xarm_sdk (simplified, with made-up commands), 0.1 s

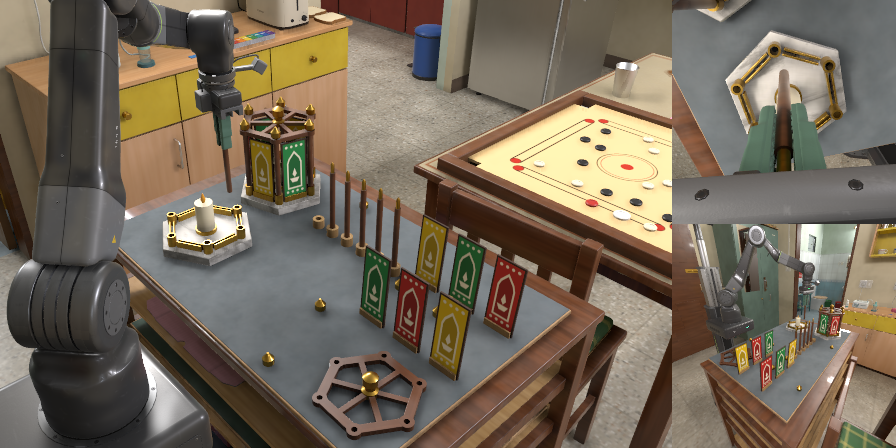R 522 330 226, 0 0 -100, -17 -98 0, 11. Base. Camera -136 -717 830, 57 61 -55, 74 -68 0
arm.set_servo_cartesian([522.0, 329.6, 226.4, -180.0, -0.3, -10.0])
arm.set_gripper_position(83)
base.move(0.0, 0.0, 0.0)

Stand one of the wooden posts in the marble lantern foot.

arm.set_servo_cartesian([480.6, 362.1, 231.7, -179.8, 0.0, -10.0])
arm.set_gripper_position(3)
base.move(-0.1, 0.2, 0.0)
